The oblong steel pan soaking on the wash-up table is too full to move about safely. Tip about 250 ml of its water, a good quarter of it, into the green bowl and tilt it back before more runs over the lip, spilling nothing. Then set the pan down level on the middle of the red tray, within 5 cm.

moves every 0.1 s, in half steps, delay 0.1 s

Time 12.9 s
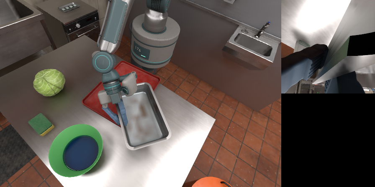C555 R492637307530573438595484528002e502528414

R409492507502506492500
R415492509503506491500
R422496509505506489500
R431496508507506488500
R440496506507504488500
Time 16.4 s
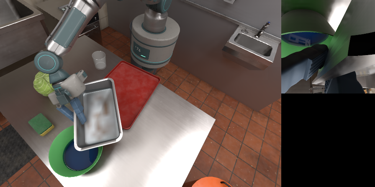C555 R455640309540575447592465518002e481549413

R504488507506500487500
R503490508506500487500
R502488506506502487500
R502488506504502488500
R503488505503500491500
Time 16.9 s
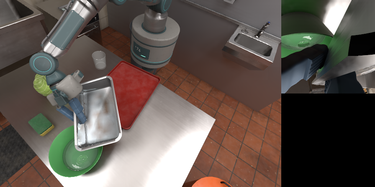C555 R456639309544575451589458516002e480553412

hold
R503488505500500493500
hold
hold
hold
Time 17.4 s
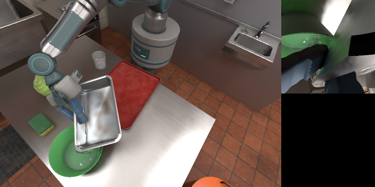C555 R456639310545575451589456516002e480553412

hold
hold
hold
R502490506500500493500
hold
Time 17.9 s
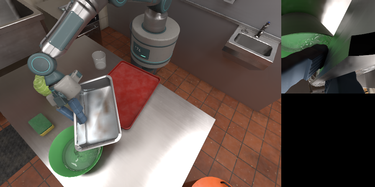C555 R456639310546575451588456516002e480554412

hold
hold
hold
R501490504501500494500
hold
